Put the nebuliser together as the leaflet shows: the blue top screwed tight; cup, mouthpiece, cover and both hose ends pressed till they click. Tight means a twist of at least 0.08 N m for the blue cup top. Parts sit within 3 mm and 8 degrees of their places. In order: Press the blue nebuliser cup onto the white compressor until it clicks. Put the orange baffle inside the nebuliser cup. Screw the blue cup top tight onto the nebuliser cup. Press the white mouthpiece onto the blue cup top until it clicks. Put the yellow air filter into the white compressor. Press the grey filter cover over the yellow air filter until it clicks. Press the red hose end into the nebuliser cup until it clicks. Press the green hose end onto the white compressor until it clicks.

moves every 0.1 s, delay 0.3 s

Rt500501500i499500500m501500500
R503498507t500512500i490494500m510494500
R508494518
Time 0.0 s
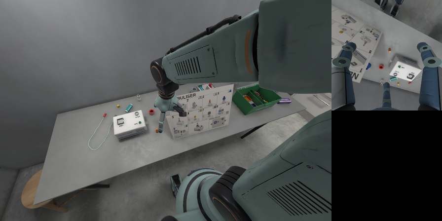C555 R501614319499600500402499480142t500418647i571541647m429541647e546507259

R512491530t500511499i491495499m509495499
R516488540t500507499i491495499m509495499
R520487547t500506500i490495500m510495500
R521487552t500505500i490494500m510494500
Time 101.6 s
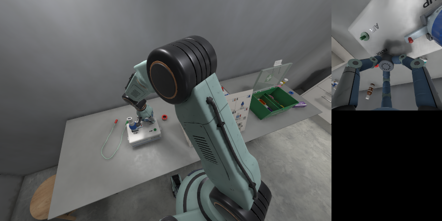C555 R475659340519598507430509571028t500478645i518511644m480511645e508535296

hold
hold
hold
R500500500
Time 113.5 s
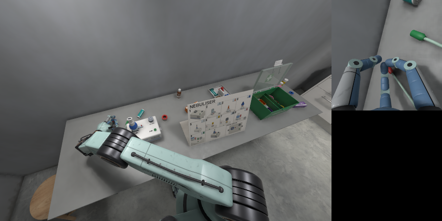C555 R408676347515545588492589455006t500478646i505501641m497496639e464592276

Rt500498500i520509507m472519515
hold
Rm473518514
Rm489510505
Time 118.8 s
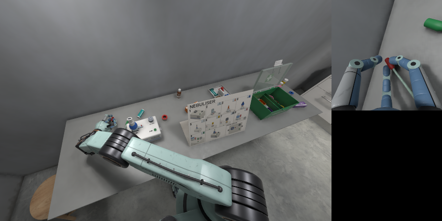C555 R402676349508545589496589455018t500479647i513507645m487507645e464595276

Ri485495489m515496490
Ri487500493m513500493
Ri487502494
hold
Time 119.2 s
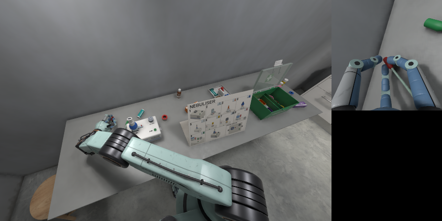C555 R402676349508545589496589455013t500479647i511501643m489501643e464595276

hold
hold
R500487499
R501473499
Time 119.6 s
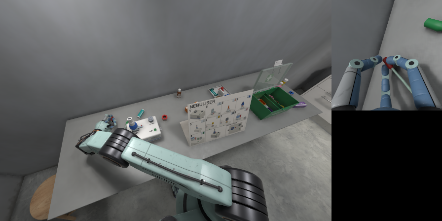C555 R402676349508545589496589455013t500479647i512501643m489502643e464595276

R505460497
R511453493
R519449487498502499500
R526451483495504498500
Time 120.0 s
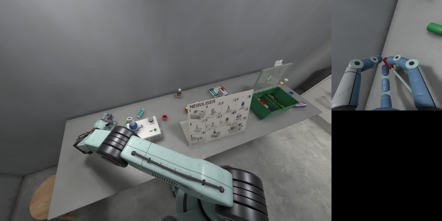C555 R402671349507545589496589455013t500479647i512502643m489503643e464589276

R533452479490507497500
R538457478485510495500
R540461479478513495500
R539465480472517495500
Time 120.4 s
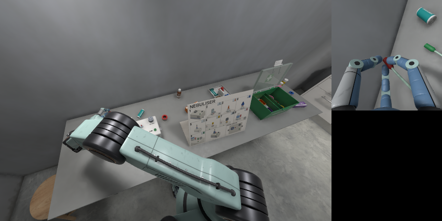C555 R410649344510548587496588452013t500479647i512502643m489503643e470565275

R534470483469518497500
R529474487468518501500
R527476489468518504500
R526477491469519507500
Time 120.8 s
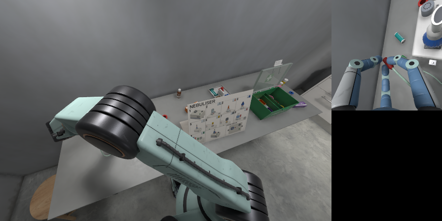C555 R427632334528570566490570429013t500479647i512502643m489502643e482544274

R526478492471520511500
R525479493473520514500
R526480493475522517500
R527481493479523519500
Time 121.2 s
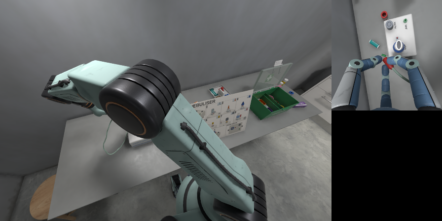C555 R440622328534592519466531411013t500479647i511502643m489502643e493537281

R530483493483523521500
R532488494487523520500
R529500497491522518500
R524514500494522517500
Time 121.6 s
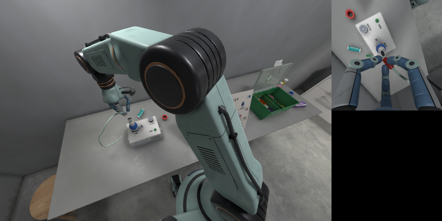C556 R450613323510597477437488424013t500479647i511502643m489502643e510527286

R516532504496523516500
R510545507498525515500
R505550509500522512500
R502550509501518509500
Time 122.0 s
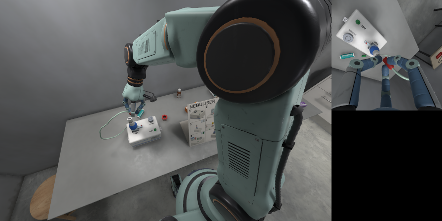C555 R462613321472590467423458452013t500479647i511502643m489502643e528517282

R499548509501513506500
R498542508501509503500
R498532505501505502500
R498521502501502501500
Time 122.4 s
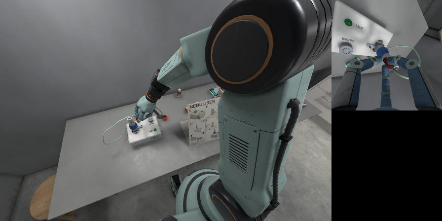C555 R464633325447582479421443479013t500479647i511502643m489502643e530519287

R499511501
hold
hold
hold
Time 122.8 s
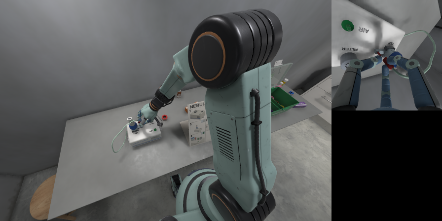C556 R464648328443581485421441485013t500479647i512502643m489503643e526526296

hold
hold
hold
hold
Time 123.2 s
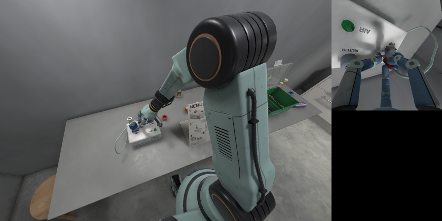C555 R463649328443581485421441485013t500479647i512502643m489503643e526526296

R502502500500500503500
R504504501499500505500
R504505501499500505500
R502505501
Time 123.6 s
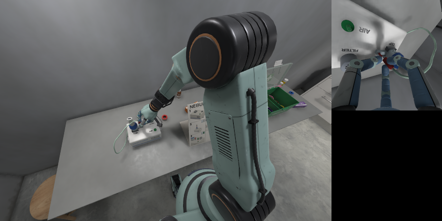C555 R463649328443581485421441485013t500479647i512502643m489503643e526526296

R500503501500500501500
hold
R500500500
hold
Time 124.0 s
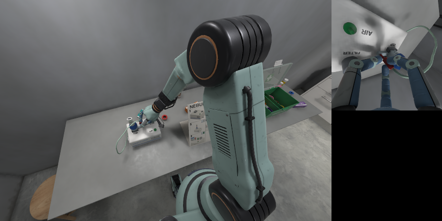C556 R465651328438577484424436486013t500479647i512502643m489503643e527528299

hold
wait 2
R500502500
R500505500
R500506500
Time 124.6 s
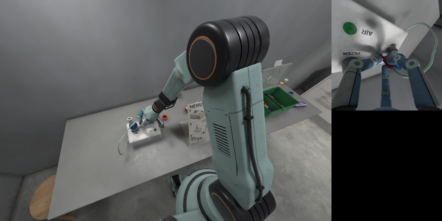C555 R465651328438577484425436486013t500479647i512502643m489503643e527528299

R500505500
R500505500
R501506500
R500507500
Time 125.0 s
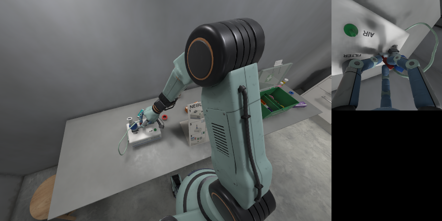C556 R465653328438577484425436486013t500479647i511502643m489503643e526529300

R500508500
R499508500
hold
R499505500
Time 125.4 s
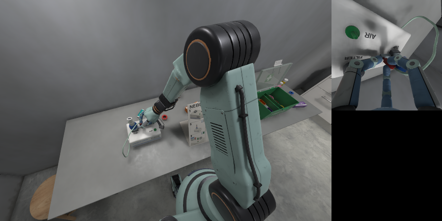C555 R465655328438577484425436486014t500479647i512503643m490506643e525530302

hold
Ri487497493
hold
hold
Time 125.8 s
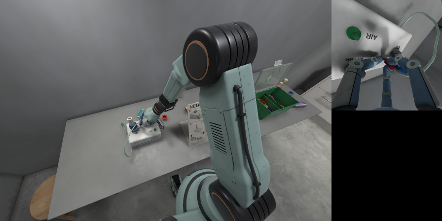C555 R465655329437576484425436486014t500479647i512504643m490507643e525531302

hold
hold
hold
hold
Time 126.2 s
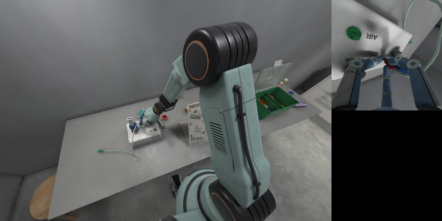C555 R465655329437576484425436486014t500479647i512504643m490506643e525531302

hold
R500502500i490498495m509496495
R500500500500500500500i496499499m503498499
Rt500499500i501501500m499501500
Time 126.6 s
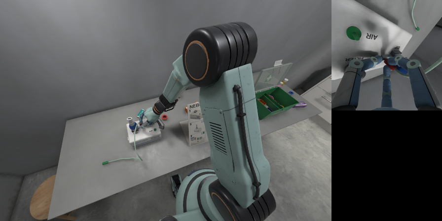C555 R465655329437576484425436486014t500479647i512504643m490506643e525531302

R500500499500500499500t500496500i503502500m497502500
R498498499501499495500
R496495499503499491500i502502500
R496494498505498486500
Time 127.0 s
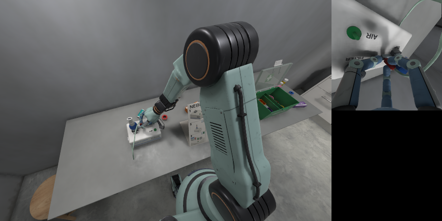C555 R465655329437576484425436486016t500479647i513504643m488507643e525531302

R497494498506497482500m500501500
R496495499506497479500
R496495499507497477500m501501500
R496495500507497479500
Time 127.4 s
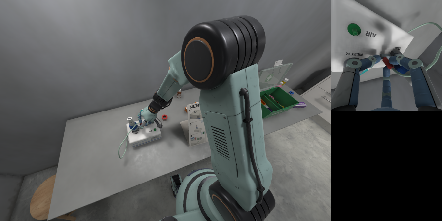C555 R464653328451586487416449481022t500476647i515506643m486508643e524528297

R497495500505497482500
R498496500504498486500i502502501m497501501
R498496501503499490500i504503502m495502502
R499497501i504504503m494503503
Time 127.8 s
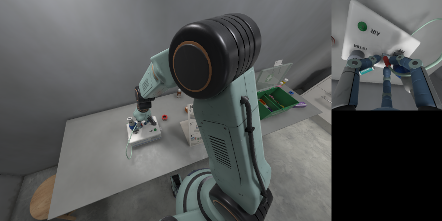C555 R463651328480598494406479472022t500475647i515506643m486509643e518526291

Ri504504503
R500500500500500499500t500501500
Rm498501501
hold
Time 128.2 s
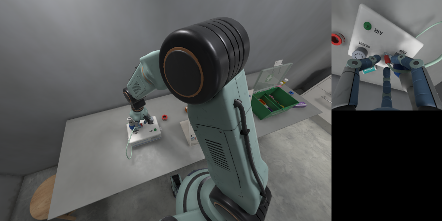C555 R462650328491600497405491471028t500475647i518509645m482511645e515526289

hold
hold
R500500498t500505500i496498500m504497500
R500500496
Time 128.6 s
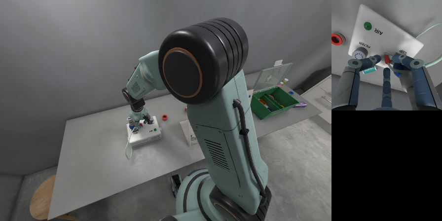C555 R462650328492600497405492470031t500476647i520511646m480512647e514526289

Rt500505500i496498500m505497500
Rt500505500i496498500m505497500
Rt500505500i496498500m505497500
Rt500505500i496498500m505497500
Rt500505500i496497500m505497500
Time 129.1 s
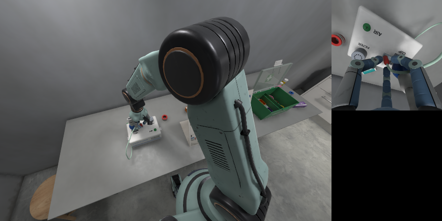C555 R462650327492600497405492471023t500481647i517510646m483510647e514526289

Rt500505500i496497500m501500500
Rt500505500i496497500
Rt500500499i495498500m500500499
Rt500507497i492496496m510494495
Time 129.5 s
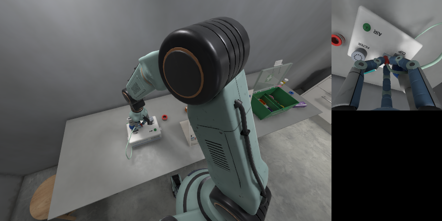C555 R462650327492600497405491470012t500487647i513507647m488507647e514526288

Ri492495495
hold
hold
R499501501t500506497
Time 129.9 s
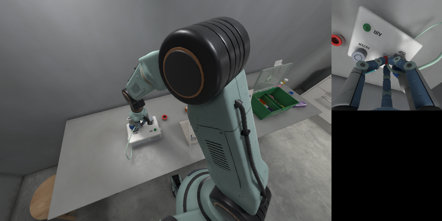C555 R462650327492600497405492470009t500489647i509506647m487507647e514526288

R498502503
R499504502
R499506501i493496496
R499508501
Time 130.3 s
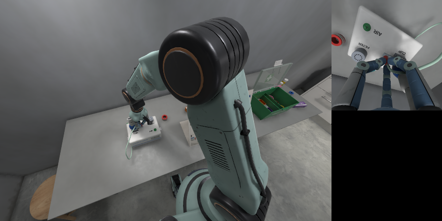C555 R462650327492600497405492471007t500490647i509505646m489507647e514526289

R499510501
R499511500
R500513500t500507497i492495496m510493495
R500515500t500508496i491495495m511492494
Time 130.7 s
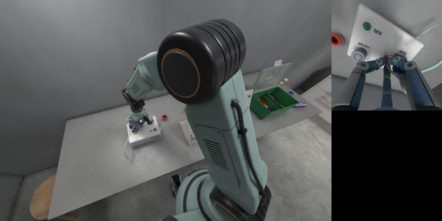C555 R462651328492600497405491470007t500490646i509505646m489507647e513527289

R499515501t500509496i489494495m512492494
R499515500t500510495i488494494m513491493
R498517500t500511495i487494494m514491492
R498519500t500512494i486493493m515490491
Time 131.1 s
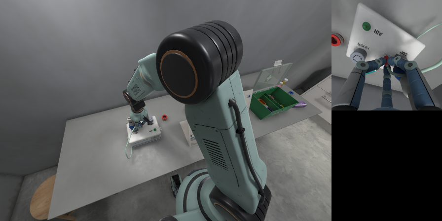C555 R462652328492600497405491470007t500490646i510505645m489507646e513528290

R498501501500500500500t500513494i485493493m516490491
Ri484492492m517489490
Ri485493492m517490491
Rt500511495i488495494m513492493
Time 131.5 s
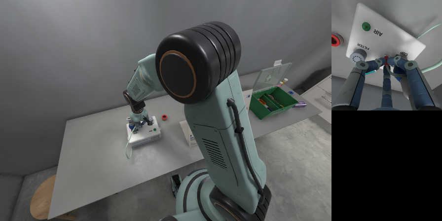C555 R462652328491600497405491471007t500490646i509504645m489507646e512528291

Rt500509496i491496496m511494495
Rt500507497i493498497m508495496
R499501500
Rt500509496i491497496m510494495
R499501501t500507497i493498497m508495496
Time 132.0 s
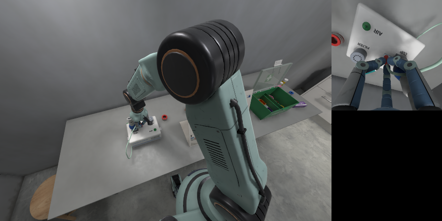C555 R462652328491600497405491471007t500489647i510504646m489507647e513527290

hold
R500500500
hold
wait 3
R499502500t500505497i495498497m507496496
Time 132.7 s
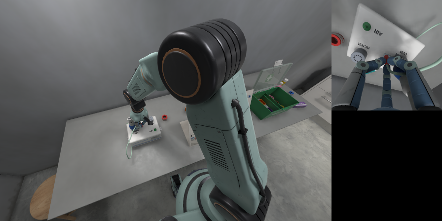C555 R462651328491600497405491471007t500489647i510504646m489507647e514527289

R498503500t500499499i500501499m501499498
R498504500t500493499i506505500m495502499
Rt500492500i507506501m494503500
Rt500492500i507506501m493504500
Rm496502501
Rt500499500i502501500
hold
